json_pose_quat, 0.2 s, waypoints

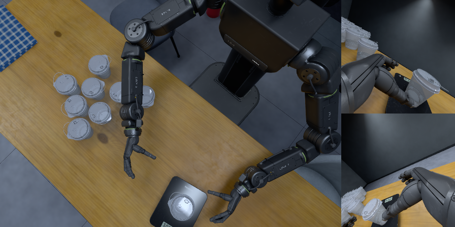R 679 5 192, 9 96 -26, 100 -9 0, 81, tips 13 -10 103, 18 90 104, 3 90 105, -11 89 103, -24 88 86. L 612 288 109, 71 -65 -29, -70 -70 -14, 81, tips 13 10 103, 18 -87 105, 3 -90 105, -11 -90 102, -24 -88 86. Camera 618 93 1038, -17 -17 -97, -68 73 -1
{"right": {"position": [0.679, 0.005, 0.192], "rotation": [0.410, -0.587, -0.536, -0.448], "gripper": 0.081, "thumb": [0.013, -0.010, 0.103], "index": [0.018, 0.090, 0.104], "middle": [0.003, 0.090, 0.105], "ring": [-0.011, 0.089, 0.103], "little": [-0.024, 0.088, 0.086]}, "left": {"position": [0.612, 0.288, 0.109], "rotation": [0.175, 0.725, -0.345, 0.570], "gripper": 0.081, "thumb": [0.013, 0.010, 0.103], "index": [0.018, -0.087, 0.105], "middle": [0.003, -0.090, 0.105], "ring": [-0.011, -0.090, 0.102], "little": [-0.024, -0.088, 0.086]}}

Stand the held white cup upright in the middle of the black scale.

{"done": true}
